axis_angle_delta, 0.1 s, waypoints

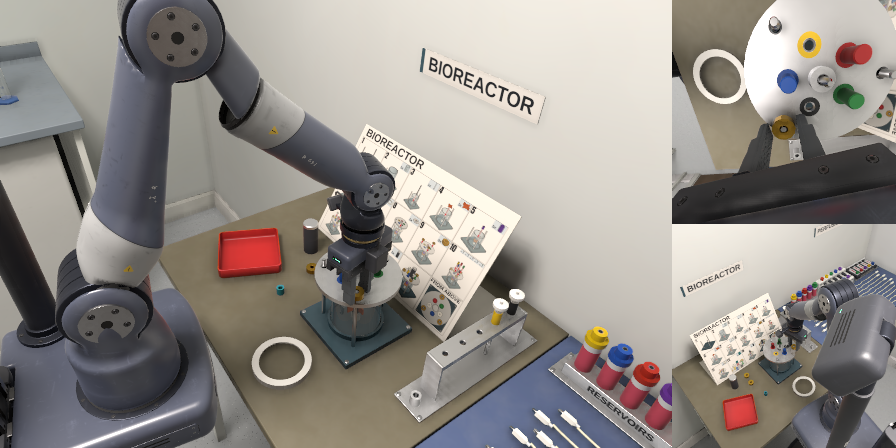R 438 -18 159, -1 0 -100, 93 38 -1, 32. Base. Camera 132 -557 772, 35 72 -60, 91 -42 2

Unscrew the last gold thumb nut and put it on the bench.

position: 0.0 0.0 0.1; rotation: 0.00 0.00 -1.00 34.6
base: 0.0 0.0 0.0
